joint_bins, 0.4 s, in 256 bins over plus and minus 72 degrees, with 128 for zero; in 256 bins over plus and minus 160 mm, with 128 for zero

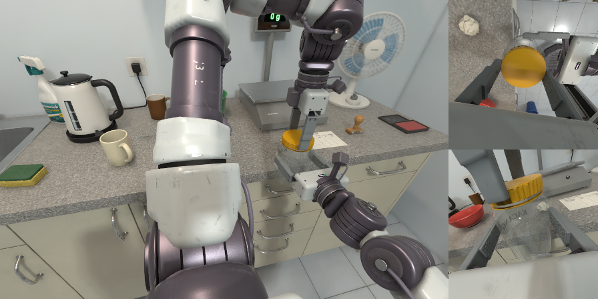R joints 67 -23 -85 73 -8 -8 -113, 368 485 78, 0 100 -7, 100 0 -1, 93. L joints -5 138 -2 103 -68 44 -80, 367 493 142, 0 0 -100, -22 -98 0, 81. Torso joints 615. Camera 74 89 432, 18 79 -58, 97 -23 0

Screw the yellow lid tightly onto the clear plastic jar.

128 128 128 128 128 128 128 214 128 129 127 128 129 128 66 179 128
